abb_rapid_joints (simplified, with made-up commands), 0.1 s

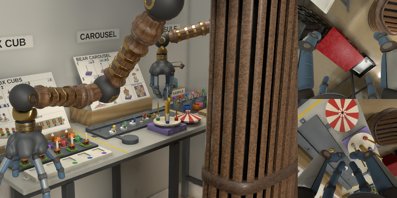R joints 52 80 -108 101 80 -76 -57, 636 -268 969, -7 3 -100, -31 95 5, 25, tips 0 -22 179, 23 0 179, 0 22 179, -22 0 179. L joints -4 42 101 117 -42 -102 -23, 249 652 901, 0 0 -100, 0 -100 0, 195, tips 0 110 179, 110 0 179, 0 -110 179, -110 0 179. Torso joints 485. Base. Camera -886 1140 1487, 73 -63 -25, -65 -76 0
T_ROB_R: MoveAbsJ [52.4,79.8,-107.9,101.2,80.3,-76.0,-56.8], v10, fine, tool0;
T_ROB_R: g_MoveTo 24.8;
T_ROB_R: Set_thumb [0.0,-22.3,179.0];
T_ROB_R: Set_index [22.5,0.0,179.1];
T_ROB_R: Set_middle [0.4,22.1,178.6];
T_ROB_R: Set_ring [-21.9,-0.5,179.2];
T_ROB_L: MoveAbsJ [-3.5,42.4,101.3,116.5,-42.4,-102.2,-22.6], v10, fine, tool0;
T_ROB_L: g_MoveTo 195.4;
T_ROB_L: Set_thumb [0.0,109.7,178.8];
T_ROB_L: Set_index [109.8,0.0,178.8];
T_ROB_L: Set_middle [0.0,-109.8,178.8];
T_ROB_L: Set_ring [-109.8,0.0,178.8];
Set_torso [484.9];
Set_base [0.0,0.0,0.0];

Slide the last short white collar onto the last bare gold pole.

T_ROB_R: MoveAbsJ [47.3,77.9,-108.0,94.1,78.6,-74.1,-56.2], v300, fine, tool0;
T_ROB_R: g_MoveTo 25.5;
T_ROB_R: Set_thumb [0.0,-22.5,179.0];
T_ROB_R: Set_index [22.5,0.0,179.2];
T_ROB_R: Set_middle [0.4,22.4,179.5];
T_ROB_R: Set_ring [-22.3,-0.5,179.4];
T_ROB_L: MoveAbsJ [-3.5,42.3,101.4,116.4,-42.4,-102.1,-22.6], v10, fine, tool0;
Set_base [-0.1,0.0,0.0];
